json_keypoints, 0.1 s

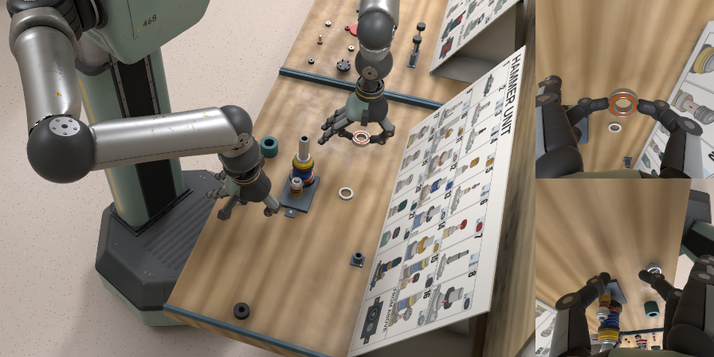R 454 -94 858, -6 22 -97, -97 -23 1, 41, tips 0 -30 145, 23 99 133, 0 28 147, -23 102 129. L 511 207 859, 1 0 -100, 87 50 1, 35, tips 0 25 129, 23 -90 139, 0 -27 130, -23 -90 138. Camera 1014 -663 1945, -42 46 -78, 74 67 0
{"right": {"points": [461.3, -120.1, 975.3, 483.7, -87.0, 858.2, 424.6, -101.1, 858.6], "thumb": [0.0, -30.2, 145.2], "index": [23.0, 98.5, 132.7], "middle": [0.0, 28.3, 146.9], "ring": [-23.0, 102.5, 129.3]}, "left": {"points": [509.6, 208.0, 978.5, 534.8, 221.1, 858.8, 487.2, 193.8, 858.3], "thumb": [0.0, 25.2, 129.2], "index": [23.0, -90.2, 138.6], "middle": [0.0, -27.4, 130.4], "ring": [-23.0, -90.2, 138.4]}}

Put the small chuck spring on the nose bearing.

{"right": {"points": [417.3, -109.1, 968.0, 440.6, -78.2, 850.4, 381.1, -90.2, 851.1], "thumb": [0.0, -30.4, 145.1], "index": [23.0, 101.2, 130.2], "middle": [0.0, 28.0, 146.8], "ring": [-23.0, 102.4, 129.4]}, "left": {"points": [501.5, 175.0, 1020.8, 520.0, 184.7, 901.0, 485.0, 164.7, 900.7], "thumb": [0.0, 16.4, 125.6], "index": [23.0, -83.2, 142.6], "middle": [0.0, -14.4, 125.4], "ring": [-23.0, -83.2, 142.4]}}
